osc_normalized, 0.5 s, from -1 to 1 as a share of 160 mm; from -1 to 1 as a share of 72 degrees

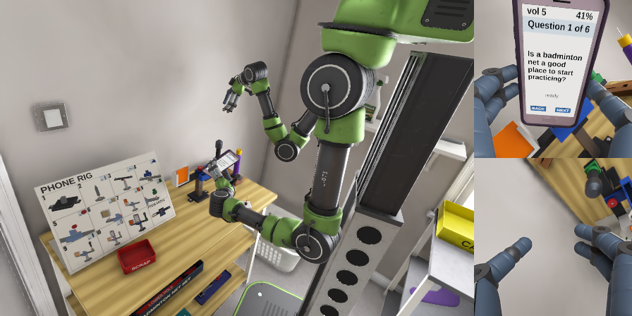R 551 -270 441, 44 2 -90, -56 79 -26, 49, tips 0 -33 146, 12 32 147, -12 32 146. L 450 -56 240, 64 -73 25, -43 -61 -66, 74, tips 0 46 145, 12 -45 146, -12 -45 147. Base. Camera 70 772 776, 31 -83 -47, -90 -41 13

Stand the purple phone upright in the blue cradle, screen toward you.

[0.000, 0.000, 0.000, 0.000, 0.000, 0.000, 0.22, 0.000, 0.000, 0.000, 0.000, 0.000, 0.000, 0.000, 0.000, 0.000, 0.197, -0.108, 0.077, -0.284, 0.333, 0.235, 0.05, 0.000, 0.000, 0.000, 0.000, 0.000, 0.000, 0.000, 0.000, 0.000, 0.000, 0.000, 0.000]
